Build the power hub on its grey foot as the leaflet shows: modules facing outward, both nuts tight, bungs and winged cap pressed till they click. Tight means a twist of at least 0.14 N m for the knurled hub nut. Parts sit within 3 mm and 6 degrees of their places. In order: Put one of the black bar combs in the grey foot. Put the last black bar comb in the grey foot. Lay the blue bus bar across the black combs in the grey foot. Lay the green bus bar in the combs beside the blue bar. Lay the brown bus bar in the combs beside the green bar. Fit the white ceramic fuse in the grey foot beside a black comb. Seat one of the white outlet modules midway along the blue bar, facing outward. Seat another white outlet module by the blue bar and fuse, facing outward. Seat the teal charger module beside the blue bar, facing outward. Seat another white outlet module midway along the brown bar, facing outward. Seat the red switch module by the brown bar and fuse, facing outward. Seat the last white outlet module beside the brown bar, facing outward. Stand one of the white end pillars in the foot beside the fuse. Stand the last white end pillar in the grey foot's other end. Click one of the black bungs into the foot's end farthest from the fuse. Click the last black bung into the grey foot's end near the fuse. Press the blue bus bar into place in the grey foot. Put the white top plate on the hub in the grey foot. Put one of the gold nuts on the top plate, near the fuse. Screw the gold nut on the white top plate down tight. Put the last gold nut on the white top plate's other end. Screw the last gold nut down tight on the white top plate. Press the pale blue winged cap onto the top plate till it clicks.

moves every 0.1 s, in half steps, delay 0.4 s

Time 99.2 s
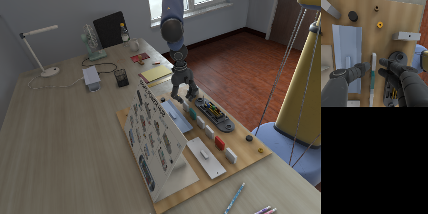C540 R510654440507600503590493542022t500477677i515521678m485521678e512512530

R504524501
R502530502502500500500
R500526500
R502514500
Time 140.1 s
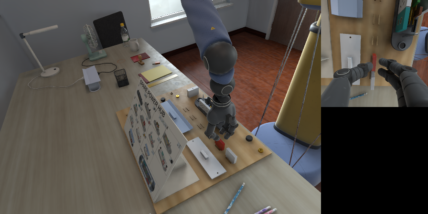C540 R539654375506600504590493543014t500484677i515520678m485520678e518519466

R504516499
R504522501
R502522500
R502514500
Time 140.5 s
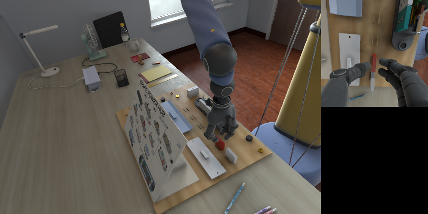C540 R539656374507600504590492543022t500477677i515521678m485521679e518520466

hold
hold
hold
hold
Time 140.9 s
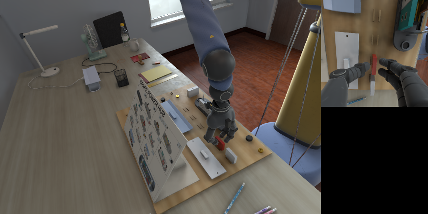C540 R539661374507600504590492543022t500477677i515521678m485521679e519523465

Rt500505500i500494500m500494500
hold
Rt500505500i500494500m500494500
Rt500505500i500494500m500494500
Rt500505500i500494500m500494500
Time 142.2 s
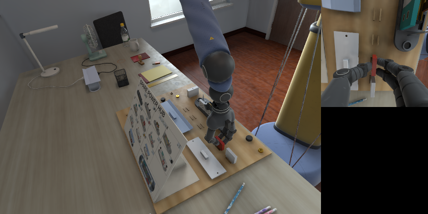C540 R539661374507600504590492543007t500484676i515513678m485513678e519523465

R508428574
R508434600500500500500
R508448612
R509458616e481470608
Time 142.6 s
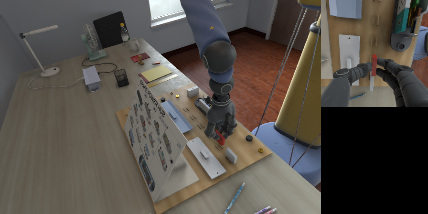C540 R540651378506600504590493543007t500484676i515513678m485513678e516516471

R511464620e486470612
R511468620
R511478620
R512496622
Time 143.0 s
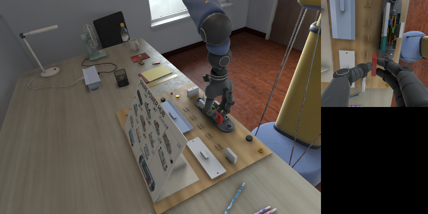C540 R541639401506600503590494543007t500484676i515513678m485513678e510509493

R509518620
R510548600e512518585
R507576568
R506584538
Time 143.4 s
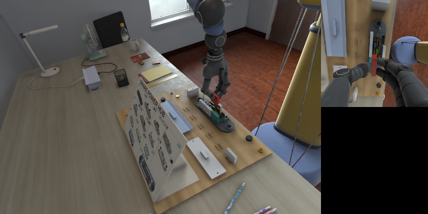C540 R543635425506600503590493543007t500484676i515513678m485513678e510505517

R503570518
R503542504
R502516502
hold
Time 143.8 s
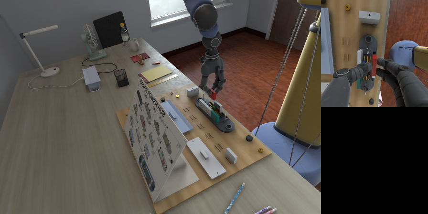C540 R544649441507600504590492543007t500484676i515513678m485513678e512511529

hold
hold
hold
hold
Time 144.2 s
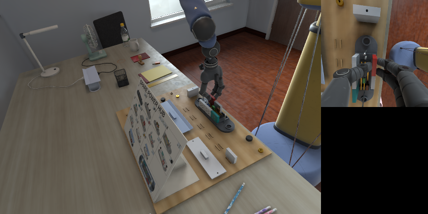C540 R544655442507600504590492543007t500484676i515513678m485513678e513515529

hold
R505502495498502500500
R507508495498504500500
R506512497
R504512497
hold
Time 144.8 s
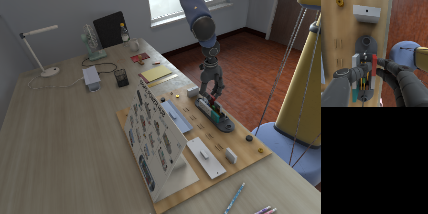C540 R544655442507600503590493543007t500484676i515513678m485513678e513515529

hold
R502498500
hold
hold
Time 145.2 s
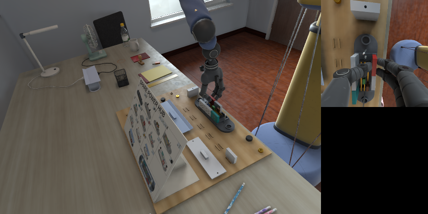C540 R544658441507600503591493541007t500484676i515513678m485513678e513517528

hold
hold
Rt500508497i500494498m500494498
Rt500499500i500499500m500499500
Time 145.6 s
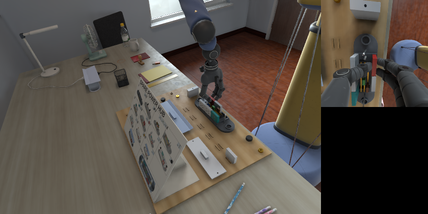C540 R544658441507600503591493541007t500484676i515513678m485513678e513517528

Rt500499500i500501500m500501500
Rt500498500i500503500m500503500
Rt500497500i500504500m500504500
Rt500494500i500507500m500508500
Rt500496500m500506500
hold
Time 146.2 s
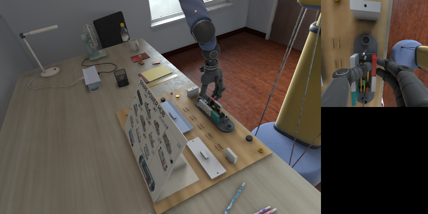C540 R544658441507600502591493541010t500482677i515514678m485514679e513517528

hold
hold
R504486499
R504468499e497480509
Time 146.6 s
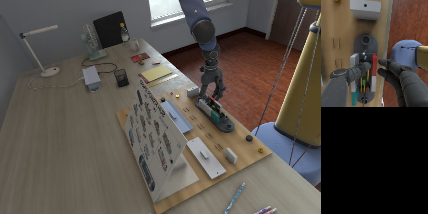C540 R544658441507600502591493541022t500477677i515521678m485521679e513517528

R504452485e494472499
R502446461e492476475
R505454430e490488441
R506470400e489494409
R507488381
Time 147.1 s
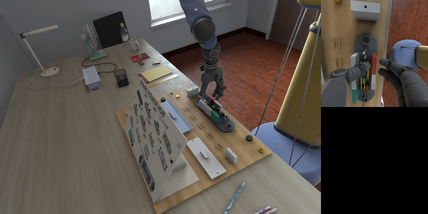C540 R545654441507600502591493541023t500477677i515522678m485522679e512513529

R506496375
R507498377
R507498379
R509500381e514510386
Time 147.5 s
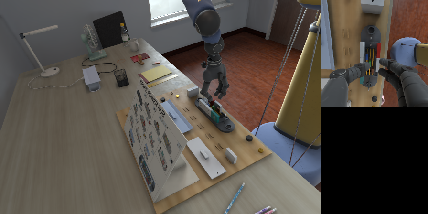C540 R545647425507600502591493541023t500477677i515522678m485522679e510512511

R508500377500500502500e519508381
R507500377e524508387
R507500377e530510386
R507502381
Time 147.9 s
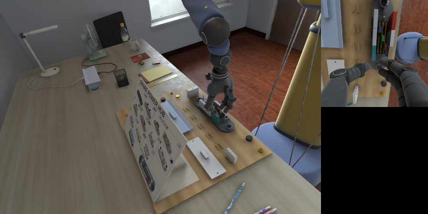C540 R546647399507600503591492541023t500477677i515522678m485522679e512515487

R506508386
R506520412
R504532449500498502500
R503530481
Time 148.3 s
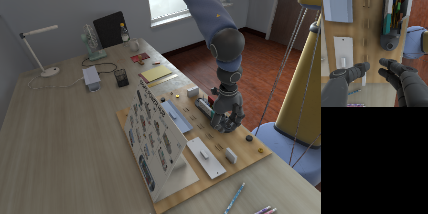C540 R546648374507600504591492541023t500477677i515522678m485522679e518516463

R501514496
hold
hold
hold
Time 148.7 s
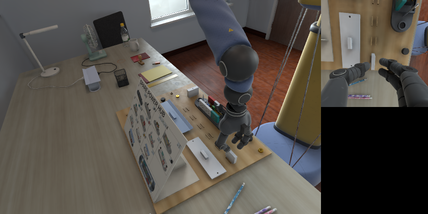C540 R547653358507600505590492542023t500477677i515522678m485522679e524520450

hold
hold
hold
R503510504498500500500
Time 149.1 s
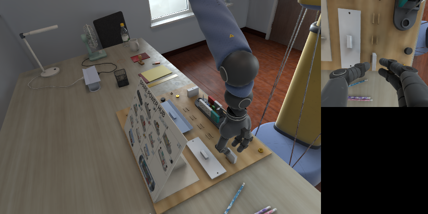C540 R547654358506600504590493542023t500477677i515522678m485522679e524521450

R503524504
R503532504
R502526500500498500500
R502514500
hold
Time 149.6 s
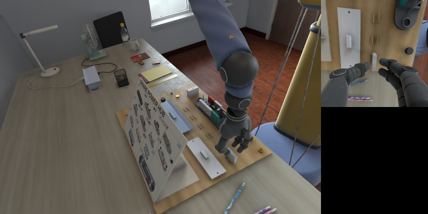C540 R547657358506600503590493542023t500477677i515522678m485522679e524522451

R504498499
hold
hold
hold
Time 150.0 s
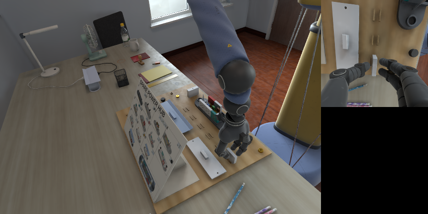C540 R547661358506600504590493543023t500477677i515522678m485522679e525525450

Rt500506500i500495500m500493500
hold
Rt500506500i500494500m500493500
Rt500506500i500494500m500493499
Rt500506500i500494500m500493499
Rt500503499i500498499m500497499
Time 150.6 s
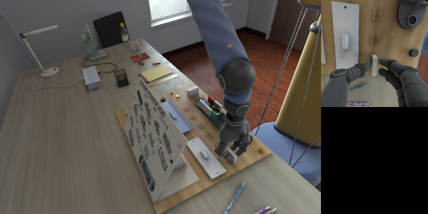C540 R547661358506600503590493543017t500480677i515520678m485519679e525525450

Rt500509496i500494497m500493497
Rt500514493i500490495m500489495
R502490500t500515492i500489495m500488494
R502478500t500515493m500488495
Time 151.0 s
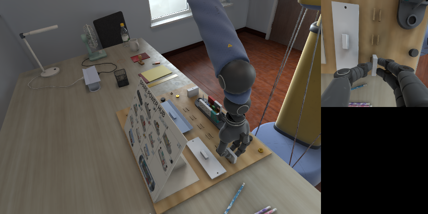C540 R547661358506600503590493543008t500484678i515515679m485514679e525525450

R504462510
R506448523t500514494
R508438551500502500500
R513440583e463462575
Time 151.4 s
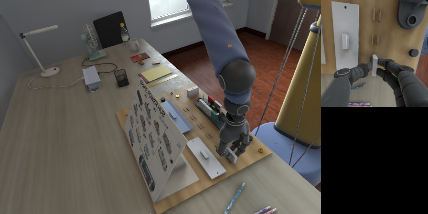C540 R547660358506600503590493543007t500485676i515514678m485513678e525524451

R515448605
R516454613
R519462616
R519466616
